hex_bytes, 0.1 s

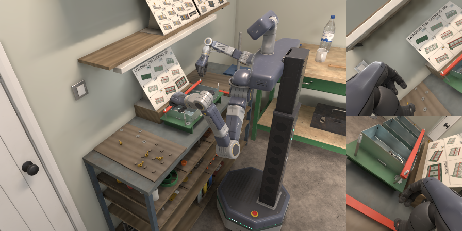R 163 903 1830, 0 100 0, -57 0 -82, 30, tips 15 24 125, 24 69 125, 6 69 125, -10 40 66, -21 39 60. L -35 729 1123, -32 88 36, 58 48 -66, 19, tips 15 -23 124, 15 -71 125, 7 -43 74, -10 -41 66, -22 -39 60. Base. Camera 1038, -4 57 82, 100 7 0

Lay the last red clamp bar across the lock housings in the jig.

8017FC832800800800AFE800800800800800800800800800800800800800800800800800800800800800CAF800800800800800800800800800800800800800800800800800800
